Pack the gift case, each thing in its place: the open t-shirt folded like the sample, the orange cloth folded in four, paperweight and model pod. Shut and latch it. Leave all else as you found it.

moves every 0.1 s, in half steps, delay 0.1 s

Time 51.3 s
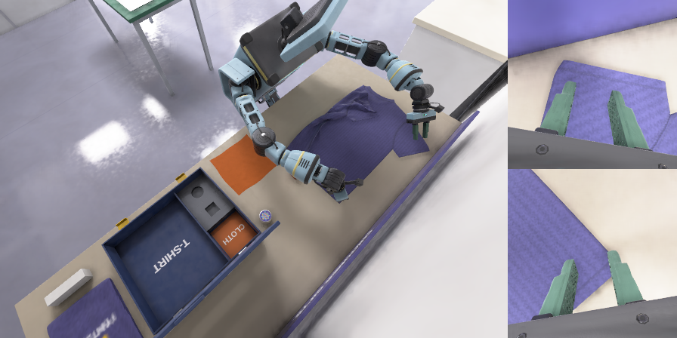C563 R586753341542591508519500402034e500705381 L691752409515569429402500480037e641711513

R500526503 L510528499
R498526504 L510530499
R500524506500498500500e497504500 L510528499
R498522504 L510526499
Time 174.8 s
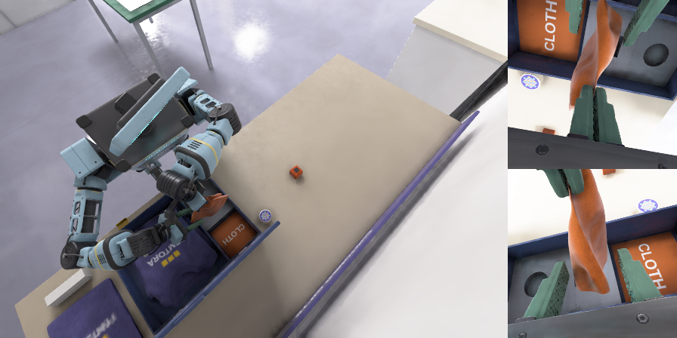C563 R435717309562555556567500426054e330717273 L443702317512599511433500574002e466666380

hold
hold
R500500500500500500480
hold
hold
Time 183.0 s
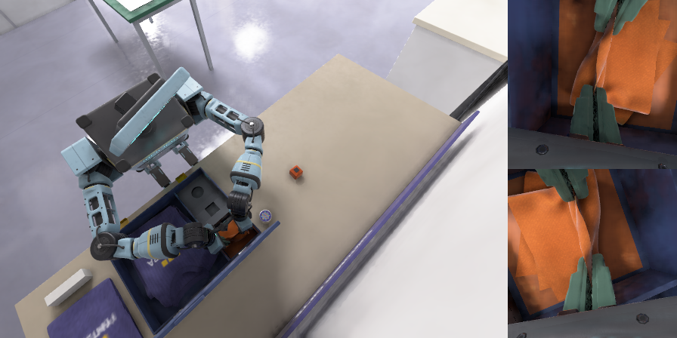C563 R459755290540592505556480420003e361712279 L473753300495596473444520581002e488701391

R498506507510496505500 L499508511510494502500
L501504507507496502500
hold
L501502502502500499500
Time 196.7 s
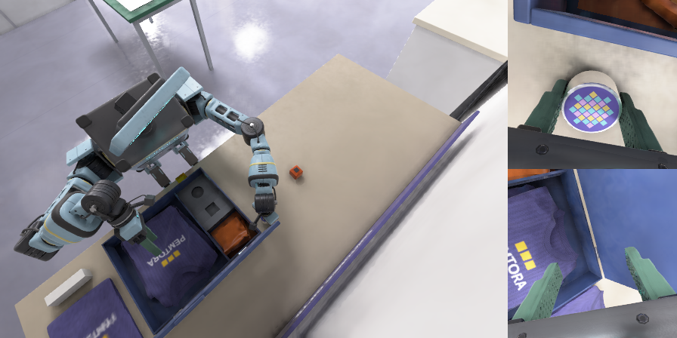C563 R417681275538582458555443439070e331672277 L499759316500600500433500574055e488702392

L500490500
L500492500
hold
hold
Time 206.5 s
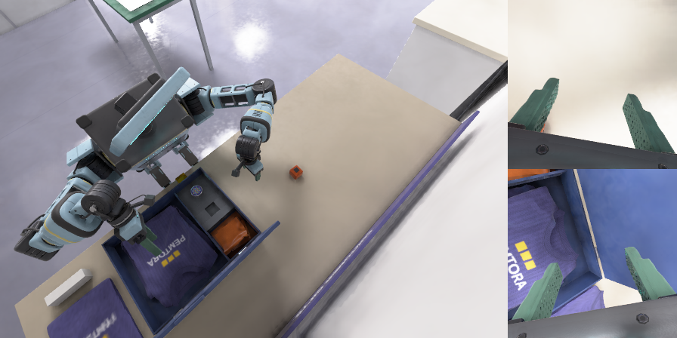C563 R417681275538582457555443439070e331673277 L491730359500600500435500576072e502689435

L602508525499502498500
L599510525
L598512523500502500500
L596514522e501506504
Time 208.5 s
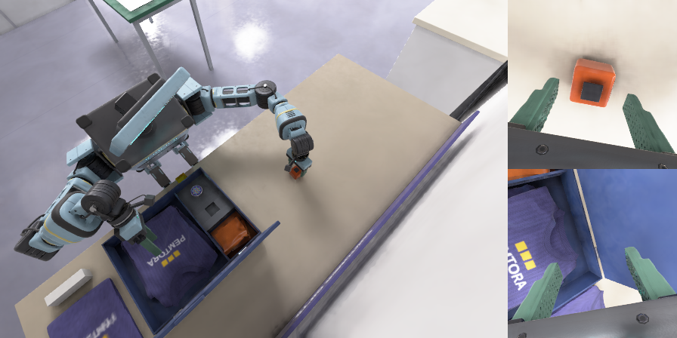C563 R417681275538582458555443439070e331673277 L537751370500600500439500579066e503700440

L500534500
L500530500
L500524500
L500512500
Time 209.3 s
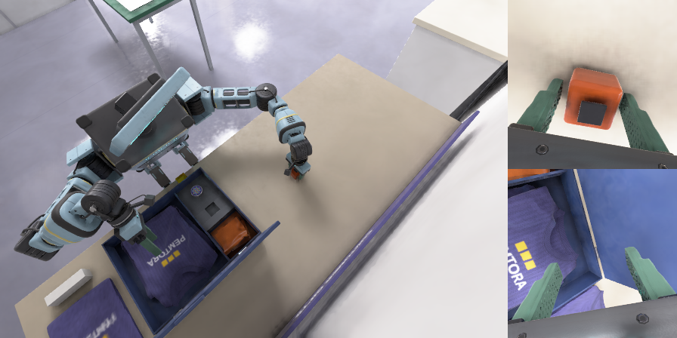C563 R417681275538582458555443439070e331673277 L537758370500600500438500579063e503703440

hold
L500500500500500500493
hold
L500500500500500500493
hold
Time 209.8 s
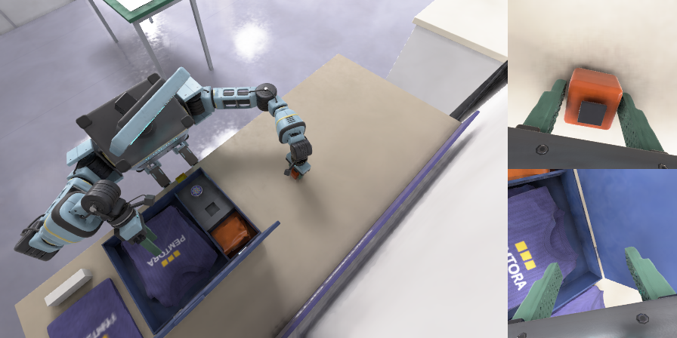C563 R417681275538582458555443439070e331673277 L537758370500600500438500579049e503703440

L500500500500500500493
hold
hold
hold
L500500500500500500493
L500500500500500500504
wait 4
L499486498
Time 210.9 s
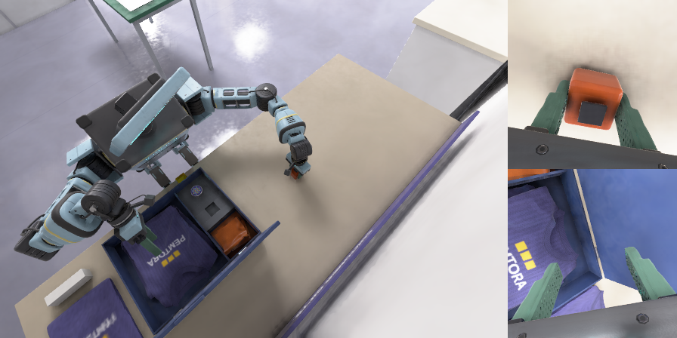C563 R417681275538582458555443439070e331673277 L537758370500600500438500579048e503703440

L497472500
L497460500
L496454498e498476501
L489448496
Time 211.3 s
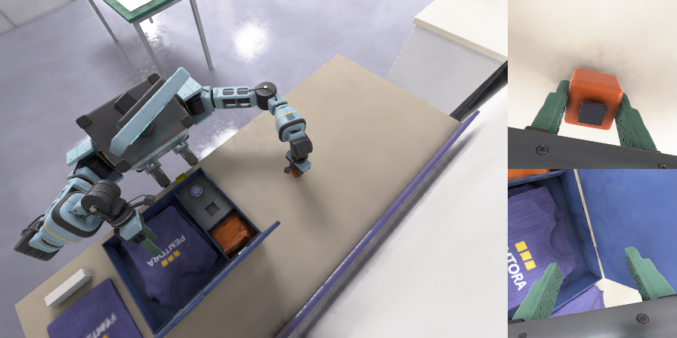C563 R417681275538582457555443439070e331673277 L536751370500600499438501579048e503700440

L481446493
L464442486500498500500
L446442481501496502500
L434452476
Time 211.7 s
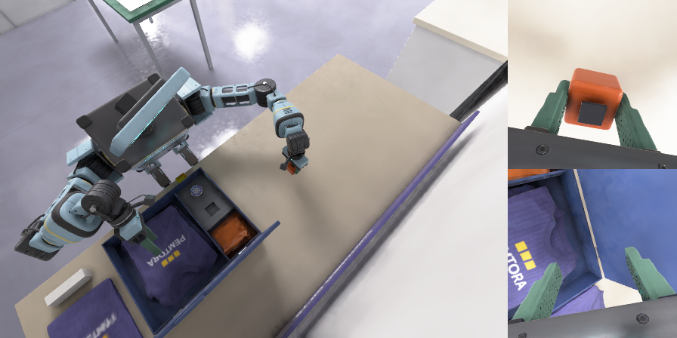C563 R417681275538582457555443439070e331673277 L528738368500600500437500578048e503695440

L428466473500498500500e498482489
L428478470500498500500e497480487
L427484468e498490480
L426488467501498502500e497492476
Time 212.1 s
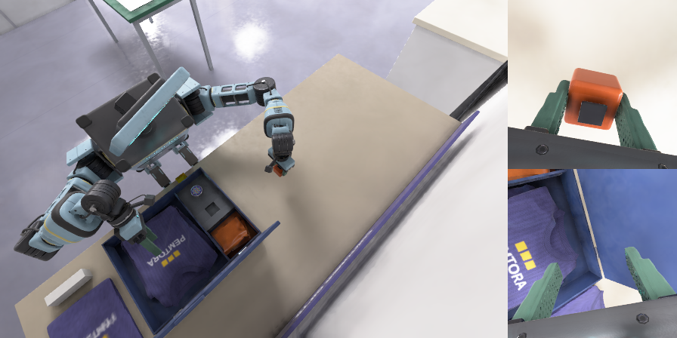C563 R417681275538582458555443439070e331672277 L513733361500600500436500577048e502692437

L421490465
L420492464500498500500
L420492464
L419494462498498501500
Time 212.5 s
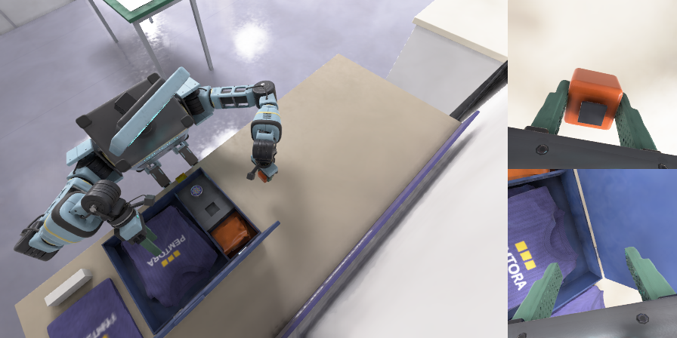C563 R417681275538582458555443439070e331672277 L493730352501600500435500576048e501690429

L419496462e490488455
L420498464e487484452
L420498464500498500500
L420498461
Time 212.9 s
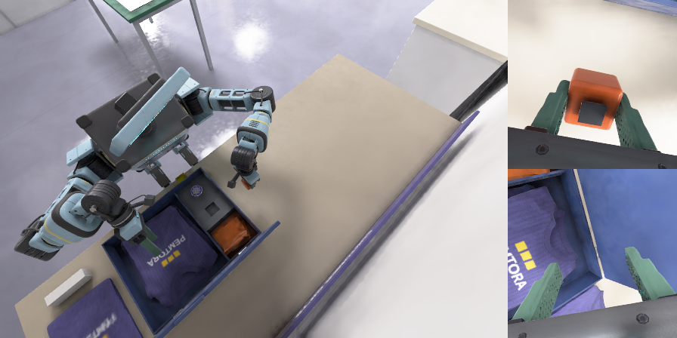C563 R417681275538582457555443439070e331672277 L475730344500600500434500575048e499687418

L420502461
L420504461
L419508459500498500500e471492437
L420510461e470490441
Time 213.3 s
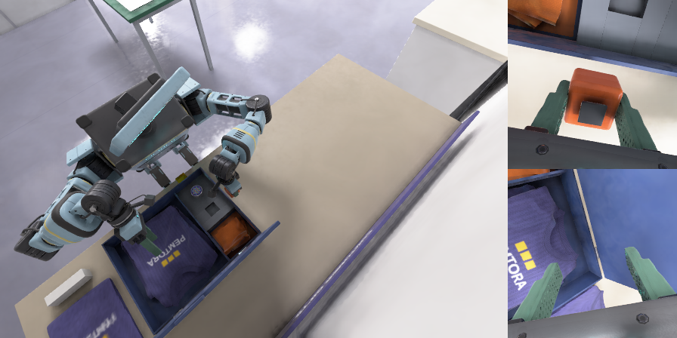C563 R417681275538582457555443439070e331672277 L460731336501600500434500575048e494686404

L424512463498498501500e468496443
L431516464e468502446
L440522468e471508451
L449534473e476514460
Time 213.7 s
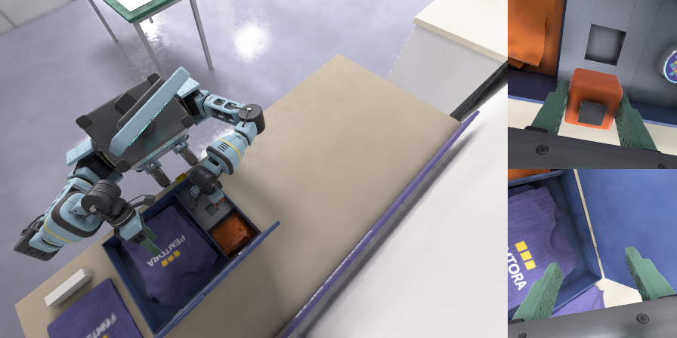C563 R417681275538582458555443439070e331672277 L444735328500600500433500574048e487686393

L459544478e481516469
L474548486e489520478
L489544494e495522488
L496538498
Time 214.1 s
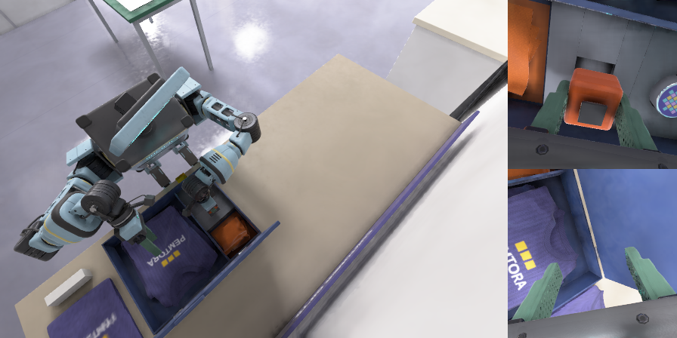C563 R417681275538582457555443439070e331672277 L438745324500600500433500574048e484691387

L500530500
L500516500
L500506500
L500500500
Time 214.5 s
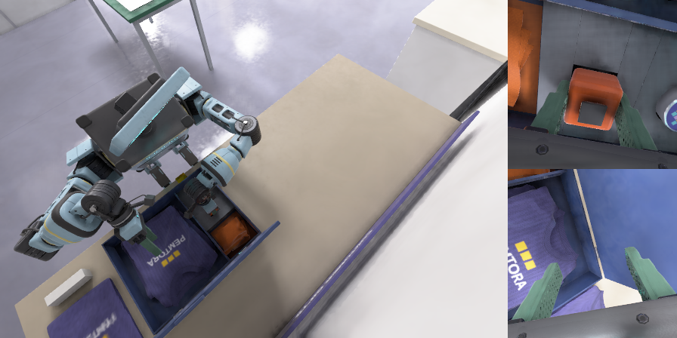C563 R417681275538582458555443439070e331672277 L438749324500600500433500574048e484693387

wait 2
L501500502
L504502502
L503506500
L500508500
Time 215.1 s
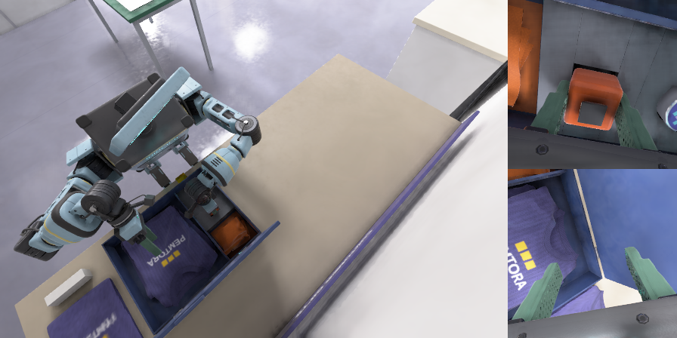C563 R417681275538582458555443439070e331672277 L439750324500600500433500574048e484693387

L500508500
L500510500
L500512500
L498512501
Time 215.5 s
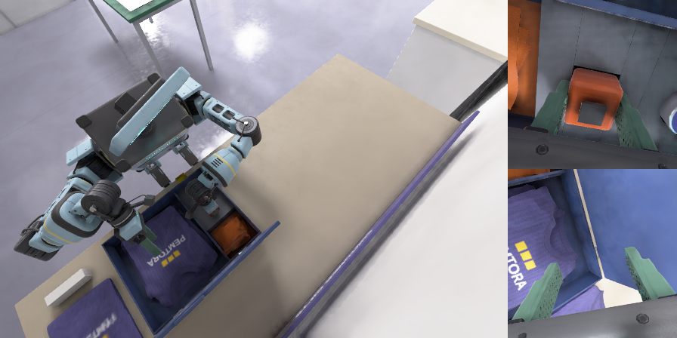C563 R417681275538582458555443439070e331672277 L439752324500600500433500574048e484695387

L498510501
L500506500
hold
hold
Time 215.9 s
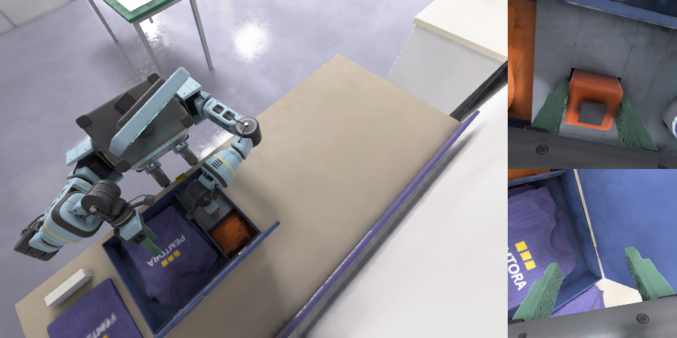C563 R417681275538582458555443439070e331672277 L439753325500600500433500574048e484696387

L500500500500500500510
L500500500500500500505
L500500500500500500505
hold
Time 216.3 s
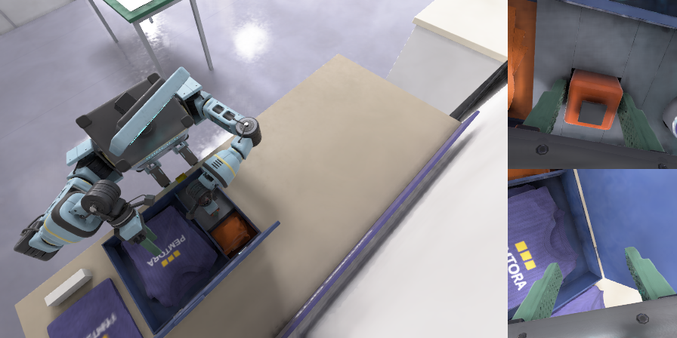C563 R417681275538582458555443439070e331672277 L439753325500600500433500574062e484696387

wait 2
L500498500
L500480500
L500458500
L504438502499500498500
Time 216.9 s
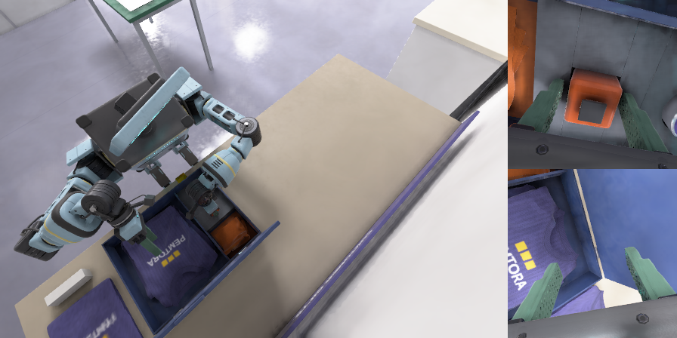C563 R417681275538582458555443439070e331672277 L439749325500600500433500574062e484693387

L508426506497500497500e502456514
L527426524495500494500e515450535
L547436541489500491493
L559458552487500488500
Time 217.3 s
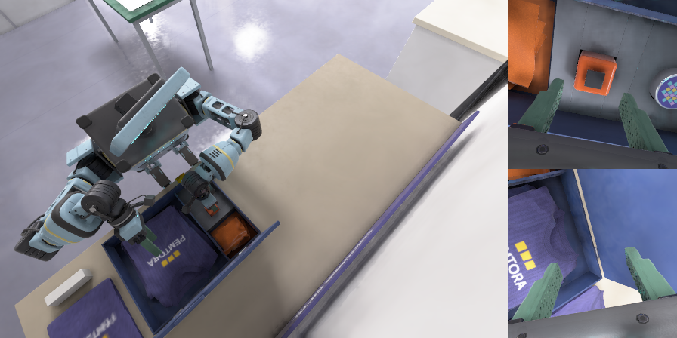C563 R417681275538582458555443439070e332673277 L444734330505600494433507574058e488684395

L562476555487500488493
L566486557485500486493
L570492558484500485493
L571494560484500485493e533500599
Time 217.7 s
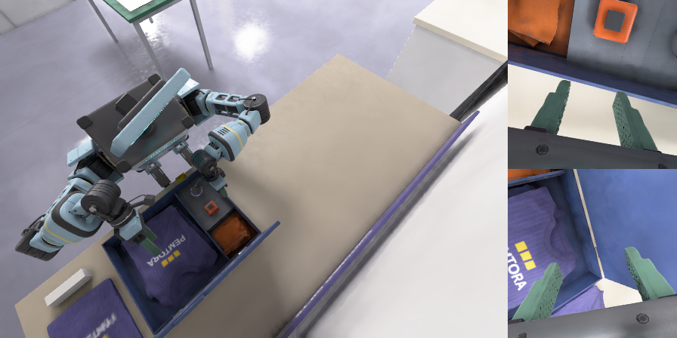C563 R417681275538582458555443439070e331673277 L459730342515597483435523572044e496684414

L570498558484500485493e526502599
L570504556483500483493
L567510553483500483493
L554512543484500485493
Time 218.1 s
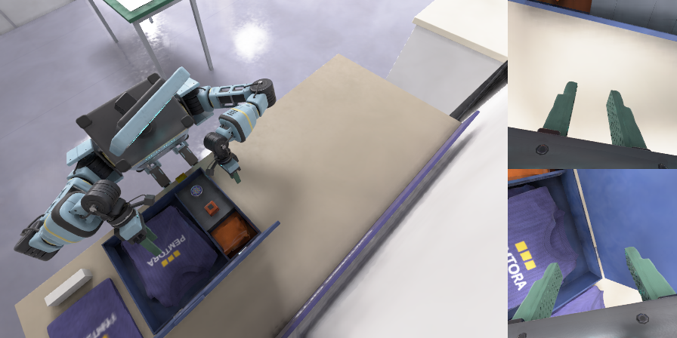C563 R417681275538582458555443439070e331673277 L472730353525592472438538569030e501687436

L538510531488500489493
L519506515495500494493
L507502505499500498493
L500500500500500500493
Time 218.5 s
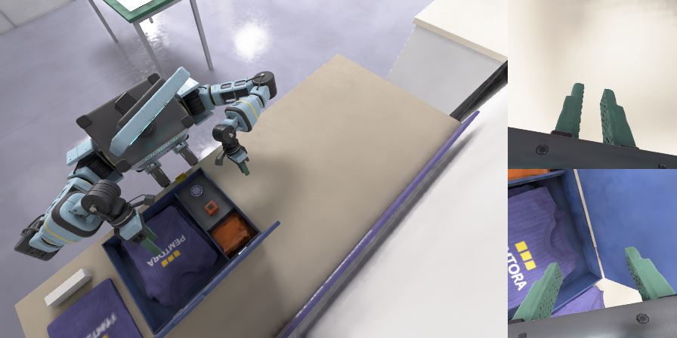C563 R417681275538582458555443439070e331673277 L479732359532588465441547566016e502690444

L500500500500498500494
L500500500500500500495
L500500500500500500497
L500500500500500500497
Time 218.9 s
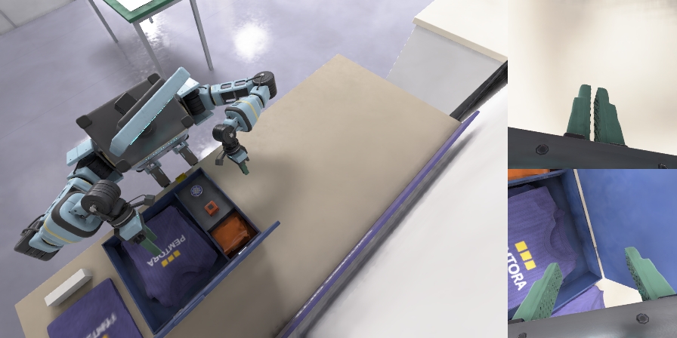C563 R417681275538582458555443439070e331673277 L479732359531588465441547565004e502690445

R500498500 L500498500
R500490500e507502496 L500490500e499502496
R498478501e513500497 L500478500e502502493
R498468501e514492498 L502468499e500498494
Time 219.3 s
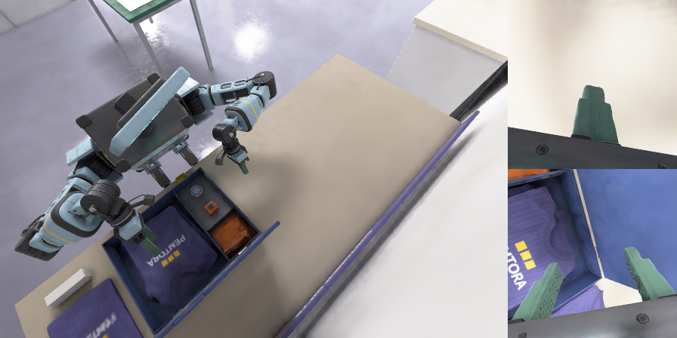C563 R417679275538582457555443439070e333672277 L479730359532588465441547565000e502690444

R498460501e516484500 L500460500e500492494
R500448500499500498500e515474502 L500448500499500498500e499482493
R500454500e511472504 L500452500e498478494
R500460500e508474503 L500460500e497478497
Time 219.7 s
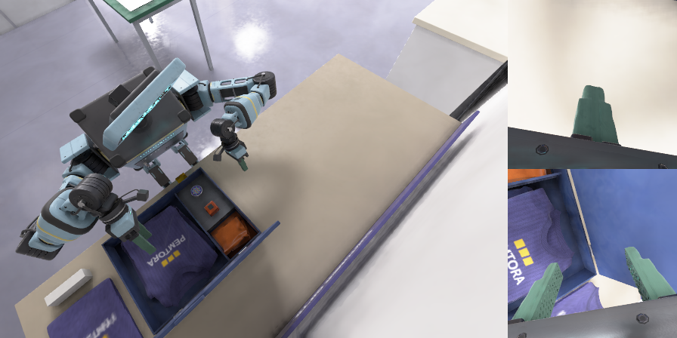C563 R417669275539582457555442439070e336667277 L479720359532588464441548565000e502686443

R500462500e507472502 L502464499e497478497
R500460500e504468505 L500462500e496472498
R500464500e503470503 L500464500e497472500
R498460501e504468505 L500460500e496472498
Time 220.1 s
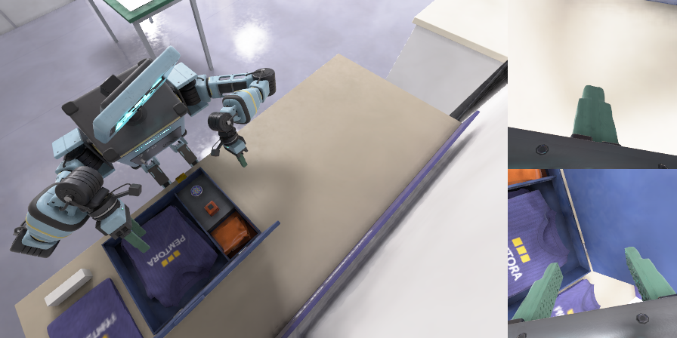C563 R416659275539582457555442439070e337661278 L479711359532588465441548565000e501681443

R500456503499500498500e502464506 L500456500499500498500e494468500
R500460503e501466504 L500460500e496468501
R498460501e501466507 L500460500e493468501
R500456500e499460508 L500456500e493464501
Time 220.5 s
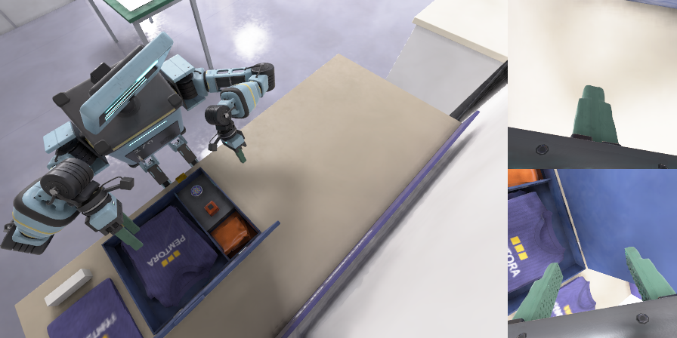C563 R416651276539581457554442440070e337653279 L479702359532587464441548565000e500674443

R500460500e499462508 L498460501e493466504
R498462501e499464508 L498462501e491466502
R498458501e499462511 L500460500e490466504
R500458500e498462513 L500458500e488466505
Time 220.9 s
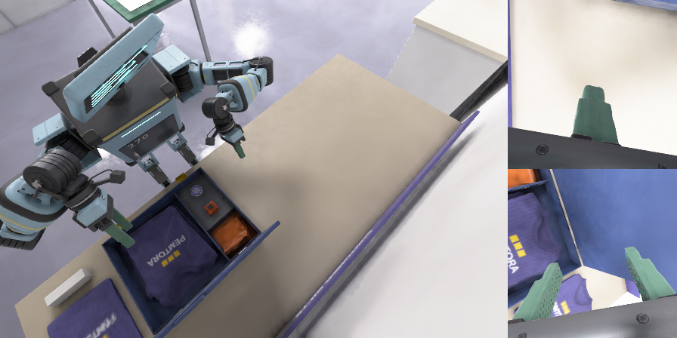C563 R416642276539581457554441440070e337645282 L479693359533587464441548565000e498666443

R500458500e498460515 L500458500e487462506
R502466499e498466515 L500464500e485466508
R503476497e496472517 L500474500e483472507
R503486497501500502500e496478517 L502484499501500502500e483480507
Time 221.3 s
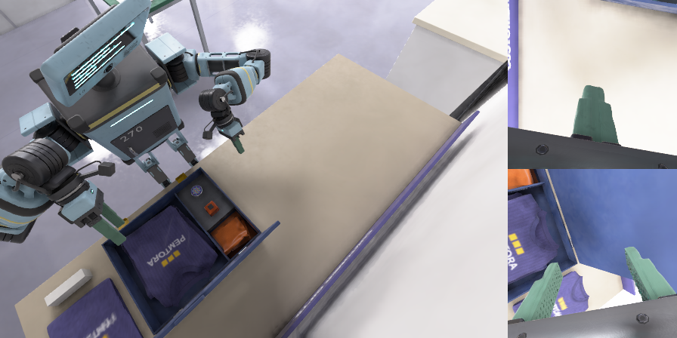C563 R416633276539581457554442440070e337637285 L479685359533587464441548565000e495659445

R505500496e502494511 L502498499e489498502
R503510495501500502500e507508502 L500508500501500502500e496510498
L500506500
R498492501
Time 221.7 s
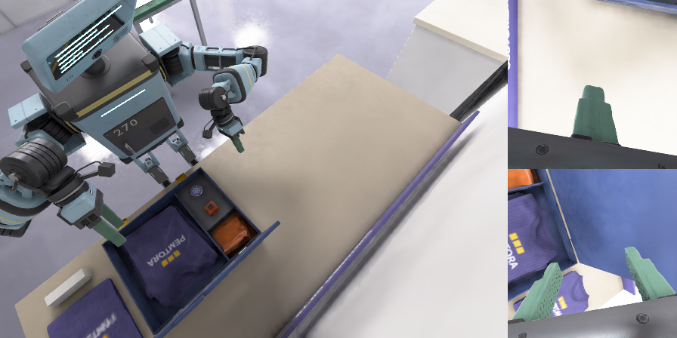C563 R417634275538582458555443439070e337637286 L479685359531589465441546566000e493659445

hold
hold
R514498488497500500503e500488503
R530498476495500497508e502480506
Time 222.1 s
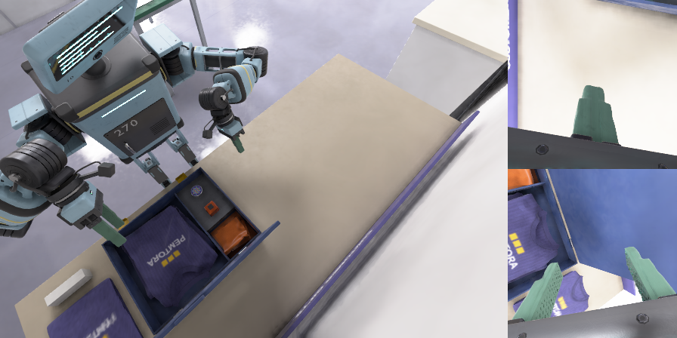C563 R418633274538582457555442440073e337636286 L479685359531588465441547566000e493659445

R546496465492500494500e515486508
R558496454491500492505
R566500450491500492500
R566500450489500491505
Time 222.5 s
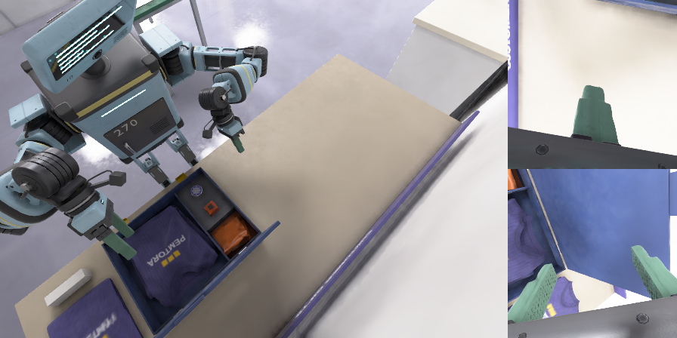C563 R430633265542577452552436443083e343634289 L479685359531588465441547565000e493659445

R563502450488500489500
R561502449488498489503
R560502447489498491500
R563506447492500491503
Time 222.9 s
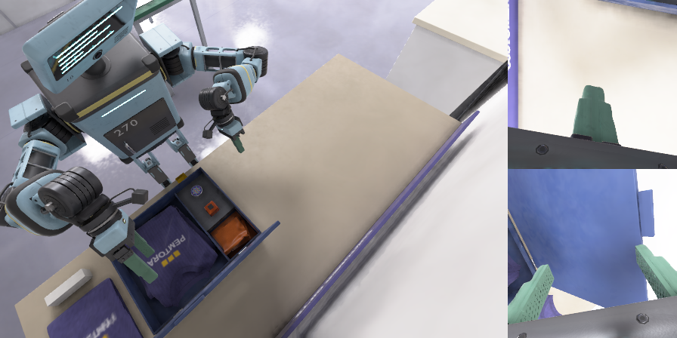C563 R442634255547571448548430448091e352635292 L479684359532588465441547565000e493659445

R563512447493500492500
R561520449492500494500
R553530454493500495500
R541538462495500497500
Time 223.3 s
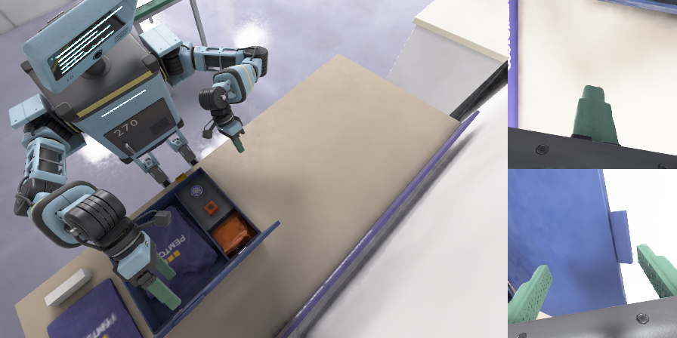C563 R455637244550566444545425451094e364635300 L479684359532588465441547565000e493659445

R527540473
R514538485497500497500
R505522493
R500510497
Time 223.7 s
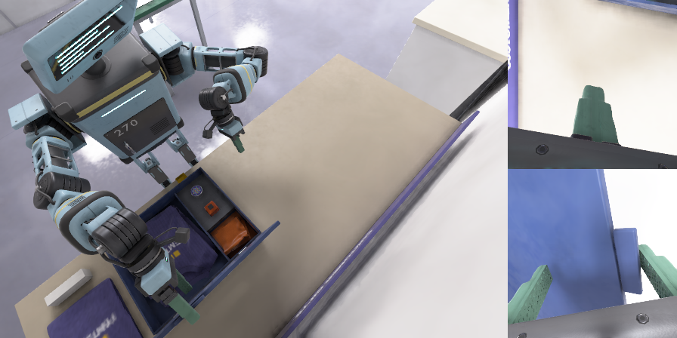C563 R461645239552564443543423453094e367638301 L479684359532588465441547565000e493659445

hold
hold
R494502502504500502495
R491496508504500502488
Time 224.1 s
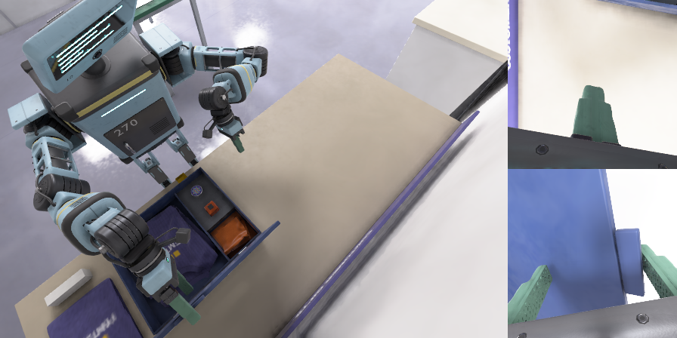C563 R460644239552563443543423454092e367638301 L479685359531588465441547565000e493659445

R486494512
R483498515503502503491
R482494519
R482498519505500503490e477494486
